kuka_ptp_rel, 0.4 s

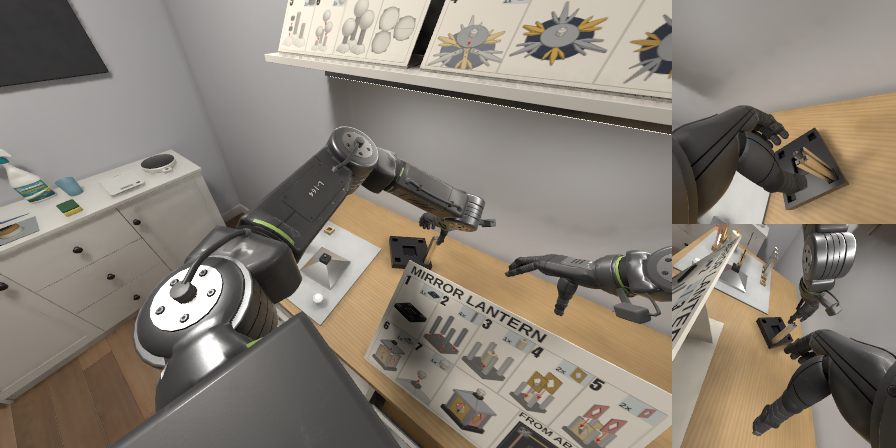R joints 94 23 -103 75 118 -49 -37, 579 -1 241, 0 0 -100, 20 98 0, 81, tips 13 -10 103, 18 89 104, 3 90 105, -11 90 102, -24 88 86. L joints 96 31 -121 79 61 -71 114, 641 249 167, 6 -2 -100, -60 -80 -2, 51, tips 13 -7 105, 18 -71 106, 3 -70 105, -10 -71 102, -23 -72 92. Torso joints 840. Base. Head 52 44. Camera 107 64 665, 45 57 -69, 78 -62 0

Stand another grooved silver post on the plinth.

R: PTP_REL {A1 -0.21, A2 0.03, A3 -0.06, A4 -0.01, A5 -0.07, A6 0.18, A7 -0.11}
L: PTP_REL {A1 3.29, A2 14.76, A3 -2.66, A4 10.58, A5 -6.10, A6 6.20, A7 -7.79}
L: GRIP(39.2)
L: SET_thumb({thumb_x 0.1, thumb_y -1.7, thumb_z 0.1})
L: SET_index({index_x 0.0, index_y 3.3, index_z 0.0})
L: SET_middle({middle_x 0.0, middle_y 2.4, middle_z 0.1})
L: SET_ring({ring_x 0.0, ring_y 4.1, ring_z 0.1})
L: SET_little({little_x 0.0, little_y 4.9, little_z 0.1})
SET_torso({t1 2.1})
